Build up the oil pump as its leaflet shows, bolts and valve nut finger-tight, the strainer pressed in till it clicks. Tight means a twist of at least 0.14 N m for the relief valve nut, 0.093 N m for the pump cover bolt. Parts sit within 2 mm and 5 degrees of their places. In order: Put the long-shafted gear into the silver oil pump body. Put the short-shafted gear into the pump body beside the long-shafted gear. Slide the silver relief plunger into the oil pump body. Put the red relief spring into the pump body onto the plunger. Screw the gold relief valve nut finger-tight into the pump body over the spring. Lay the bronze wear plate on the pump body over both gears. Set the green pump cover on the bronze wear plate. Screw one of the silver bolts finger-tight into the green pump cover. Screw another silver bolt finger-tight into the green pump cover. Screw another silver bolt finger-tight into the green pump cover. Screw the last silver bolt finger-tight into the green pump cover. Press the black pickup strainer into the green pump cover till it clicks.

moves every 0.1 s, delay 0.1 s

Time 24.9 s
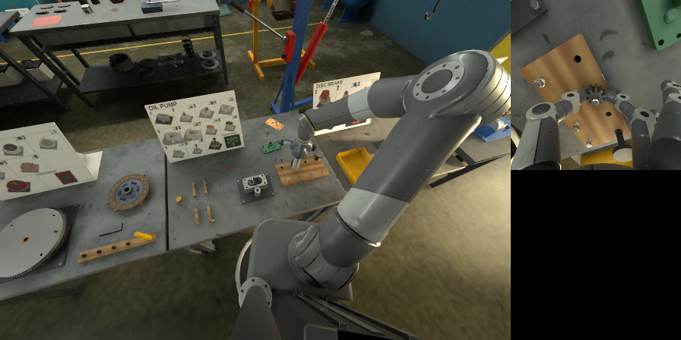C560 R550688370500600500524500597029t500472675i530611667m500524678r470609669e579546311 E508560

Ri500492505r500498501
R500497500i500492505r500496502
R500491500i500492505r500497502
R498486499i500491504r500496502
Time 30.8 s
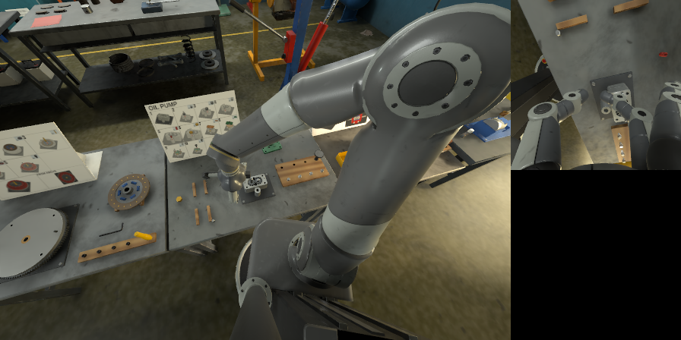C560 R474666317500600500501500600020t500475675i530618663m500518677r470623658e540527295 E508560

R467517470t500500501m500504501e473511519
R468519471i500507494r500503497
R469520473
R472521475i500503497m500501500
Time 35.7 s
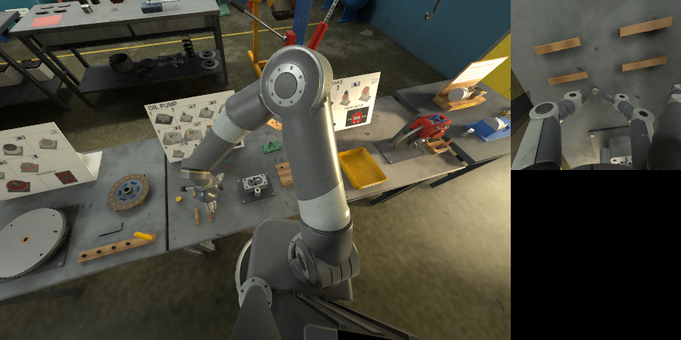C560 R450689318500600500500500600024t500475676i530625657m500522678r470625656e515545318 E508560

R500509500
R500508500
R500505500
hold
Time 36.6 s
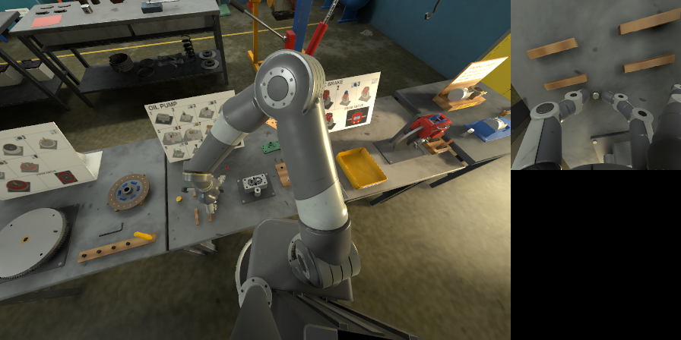C560 R450692318500600499501501600017t500478676i530625657m500518678r470625656e513547319 E508560

Rt500505500m500495500
Rt500505500m500495500
Rt500505500m500495500
Rt500502499i500499500m500497499r500499501
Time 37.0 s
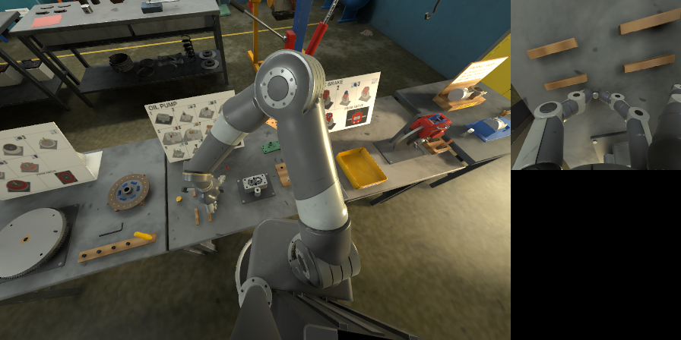C560 R450692318500600499501501600009t500482676i530625657m500515678r470625656e514547319 E508560

Rt500503498i500496503m500495497r500494505
Ri500493506r500493506
Rt500505499i500493505m500493498r500493506
Rt500505499i500493506r500492506
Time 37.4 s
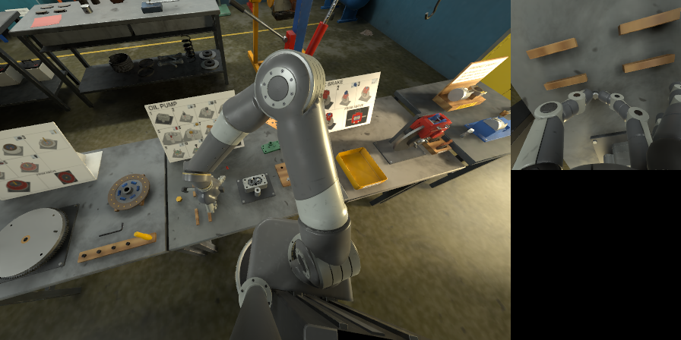C560 R450692318500600499501501600008t500482676i530620661m500514678r470620661e514547319 E508560

Ri500492506r500492506
hold
Ri500494504r500494504
R500497501
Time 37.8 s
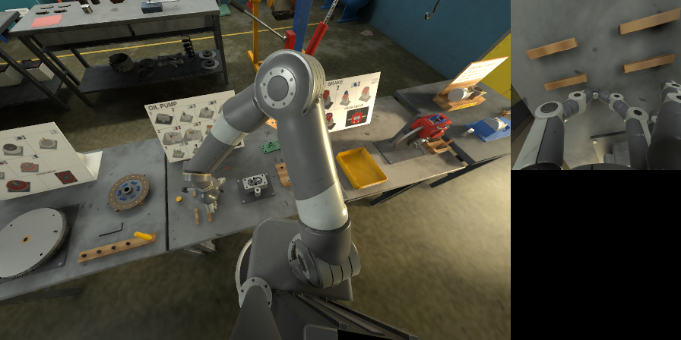C560 R450692318500600499501501600008t500483676i530612667m500514678r470612667e514547319 E508560

R501491501
R505482501i500498501
R511475502e521485490
R522472504e530481487
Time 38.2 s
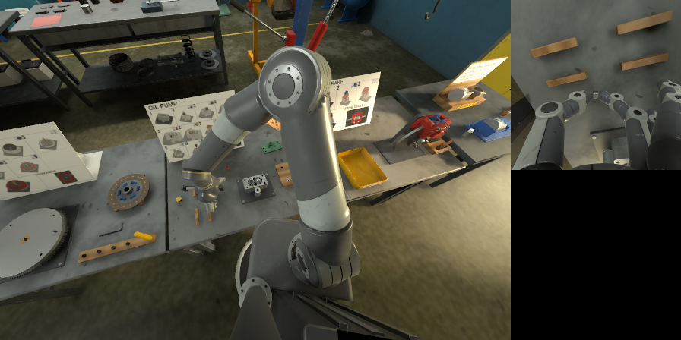C560 R452686318500600500501500600008t500483676i530609669m500514679r470609669e519542315 E508560

R535473507e537478482
R545476509e540478477
R549482510e538480475
R550488511e534484476
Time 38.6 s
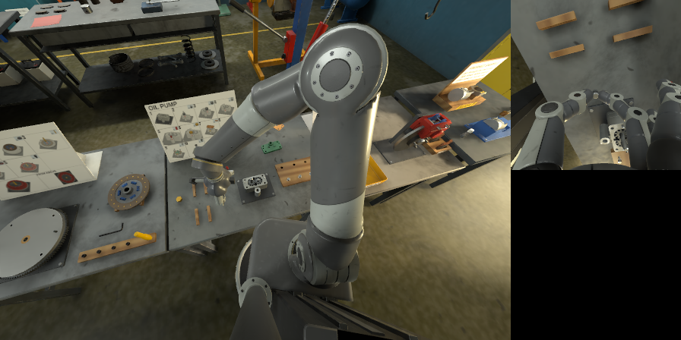C560 R468675322500600500501500600008t500483676i530608669m500514679r470609669e536532305 E508560

R550492511e531487477
R549496510e526490478
R546499509e522492481
R539502508e517496488
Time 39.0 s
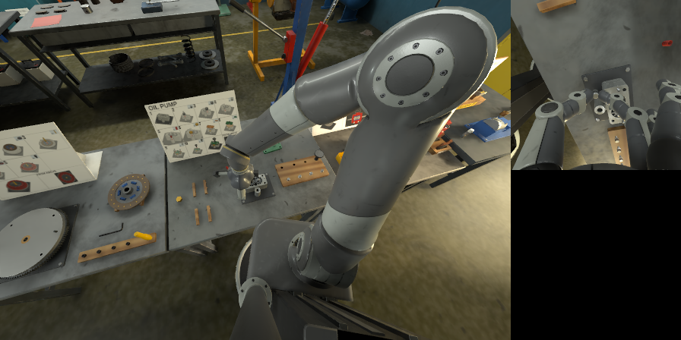C560 R490672326499600500501500600008t500483676i530608669m500514679r470609669e548528295 E508560

R529506506
R517507504
R507504501
hold
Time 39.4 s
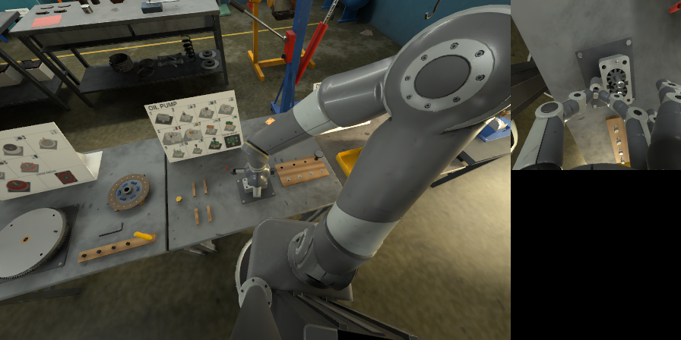C560 R501674329500600499501501600008t500483676i530608669m500514679r470609669e551528294 E508560

hold
hold
R500503500
R500507500
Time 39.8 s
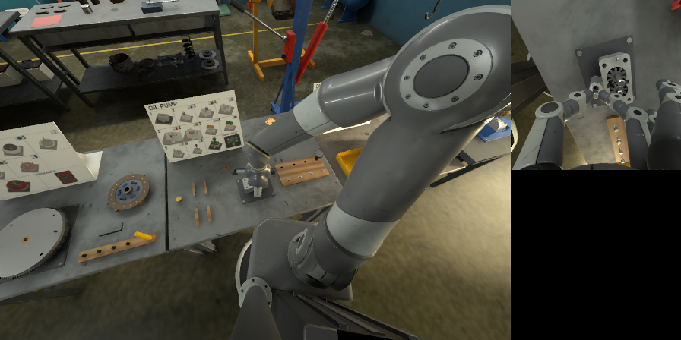C560 R501674329500600500501500600008t500483676i530608669m500514679r470609669e551528295 E508560

R500507500
R500505501
R501504500
R500504500
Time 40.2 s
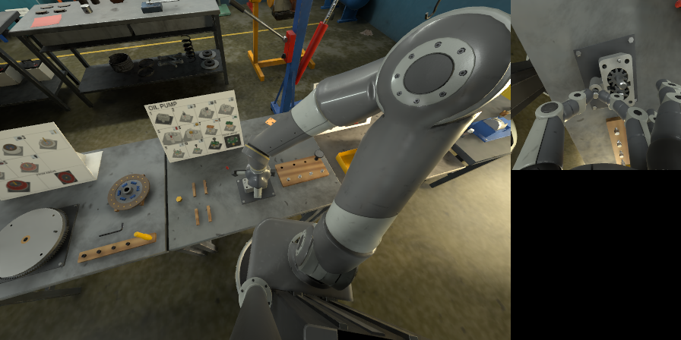C560 R501677329500600499501501600008t500483676i530608669m500514679r470609669e551529298 E508560

R500504500
R500503500
hold
hold
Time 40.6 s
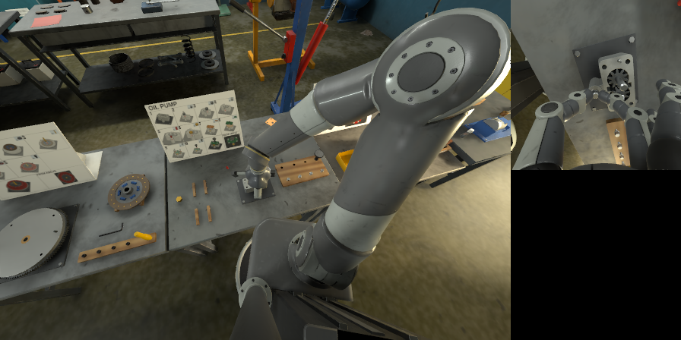C560 R501678329500600500501500600007t500483676i530608669m500513678r470609669e550529299 E508560

R500502499500500500500
hold
hold
Rt500502500m500497499
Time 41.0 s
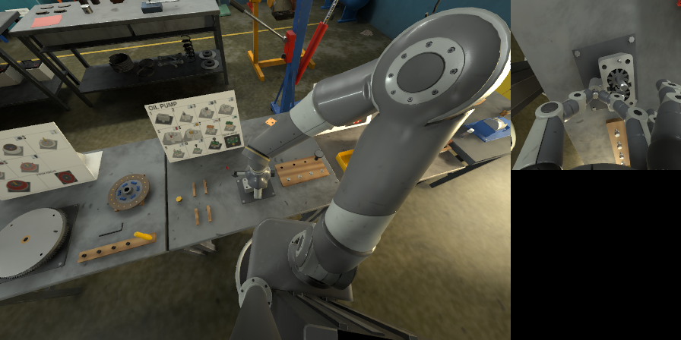C560 R501678329500600500501500600007t500483676i530608669m500513678r470609669e550529298 E508560

Rt500499500m500499500
Rt500499500m500502500
Rt500497499m500503500
Rt500497499m500505500
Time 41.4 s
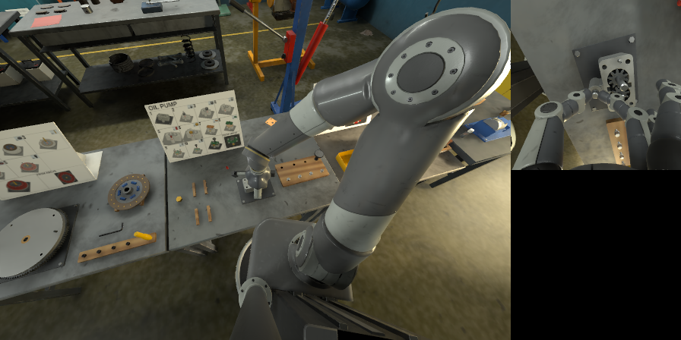C560 R501678329500600500501500600010t500481676i530608669m500514678r470609669e550529298 E508560

Rt500493500i500505497m500509501r500504497
Rt500494500i500510493m500511501r500510493
Rt500496500i500513491m500511501r500512491
Rt500499500i500511492m500508501r500511492
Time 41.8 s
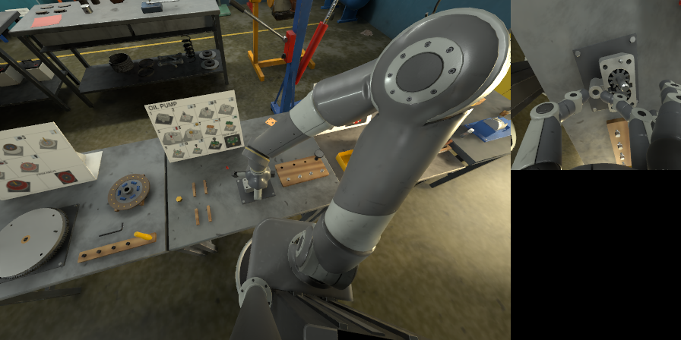C560 R501679329500600500501500600021t500475676i530616664m500519677r470617664e550529299 E508560

Ri500507494m500507502r500507494
Ri500503497m500506502r500504496
Ri500502498
Ri500505496m500505502r500505496
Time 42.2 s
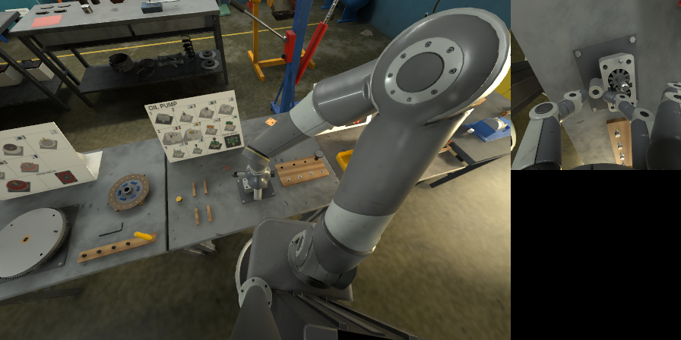C560 R501679329500600500501500600024t500475676i530620661m500523677r470620661e550529299 E508560

Rr500505496
hold
R500495501500498500500i500501499m500505503r500503497
R500484501500494500500
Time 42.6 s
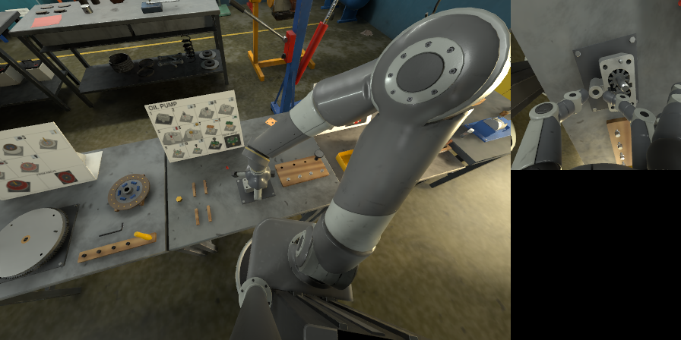C560 R501678329500600500500500600027t500475676i530625657m500526679r470624658e550529297 E508560

R496474504500488500500m500499500
R490469509500481500500m500496499
R481473517499476500500m500495498e510503505
R472483526499474500500e509513529
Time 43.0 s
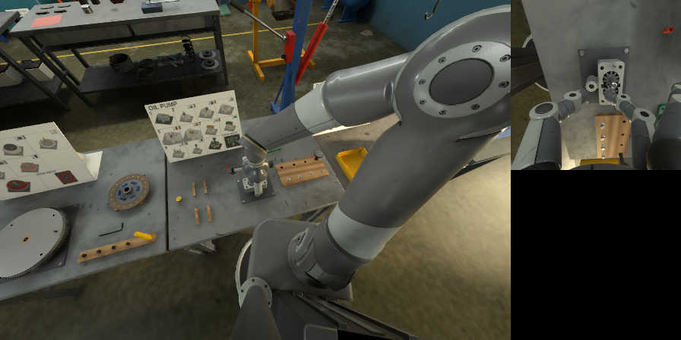C560 R496666333500600501473499596026t500475676i530625657m500524679r470625657e554527293 E508560

R466494532499472500500e502521544
R464504533500471500500e495526550
R464511531500472500500e490529549
R465515531500472500500e485531545
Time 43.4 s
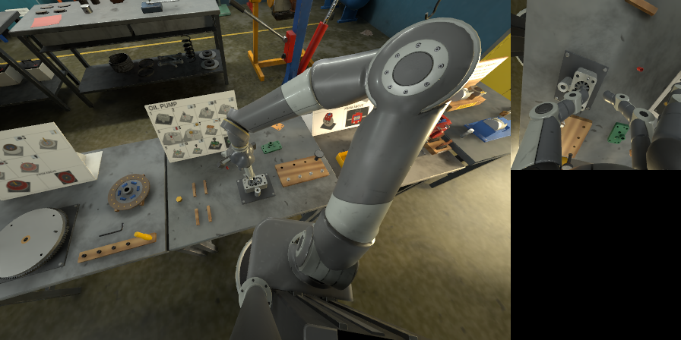C560 R481666347500600499435501576025t500475676i530625657m500523678r470625657e552538313 E508560

R467519530501472500500e482532541
R468522529501472500500
R471523526501474501500
R475523522501477501500
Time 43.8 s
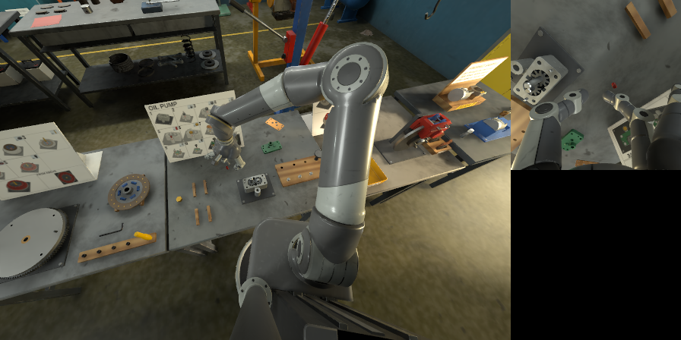C560 R466676359501600498409501542025t500475676i530625657m500523678r470625657e544553330 E508560

R481520517502480501500
R487518512501485501500
R493513507501491501500
R498505502501496501500
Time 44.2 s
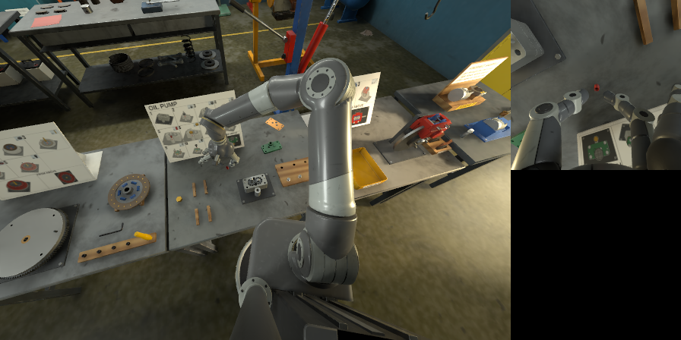C560 R460684365501600499402501519025t500475676i530625657m500523678r470625657e538562337 E508560

hold
hold
hold
R500507501
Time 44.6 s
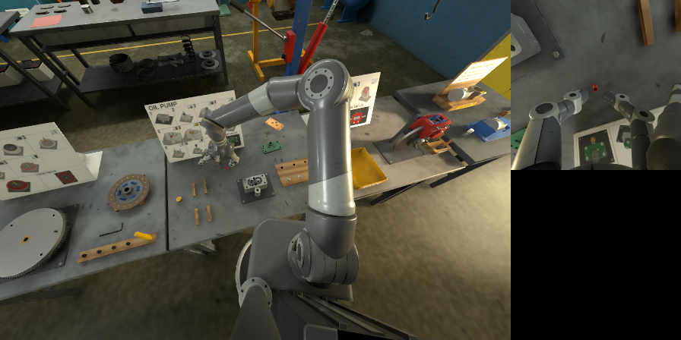C560 R460684365500600500402500518025t500475676i530625657m500523678r470625657e538561337 E508560

R501513501
R501513501
R500511500
R500510499
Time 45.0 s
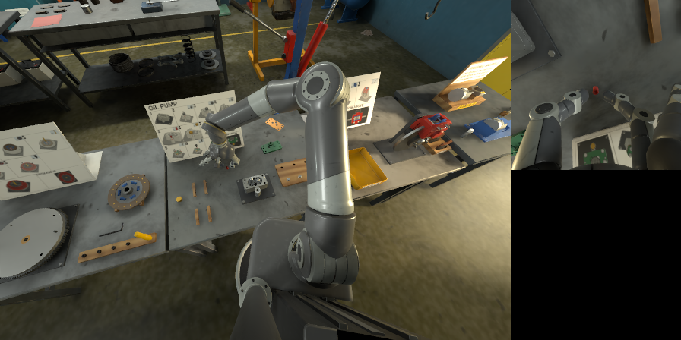C560 R460689366500600500402500519025t500475676i530625657m500523678r470625657e537564339 E508560

R500509499e500507504
R500505500
R500502500
hold
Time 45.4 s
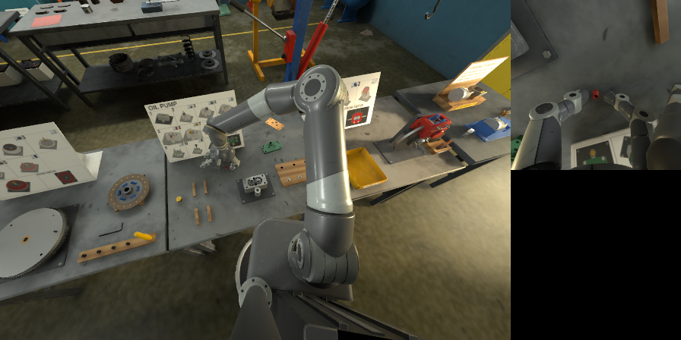C560 R460692366500600500402500519025t500475676i530625657m500523678r470625657e537566340 E508560

hold
Rt500505500m500496500
Rt500506500m500495500
hold
Rt500506500m500495500
Rt500506500m500495500
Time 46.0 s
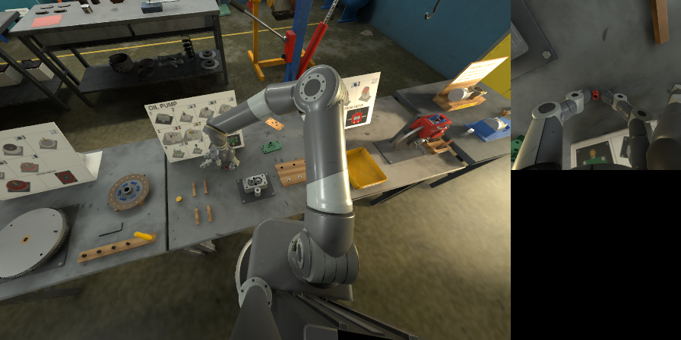C560 R460692365500600500402500519015t500480676i530625657m500518678r470625657e537566340 E508560

Rt500506500m500495500
Rt500506500m500495500
Rt500502499i500499501m500496499r500499501
Rt500503498i500495504m500494497r500493506
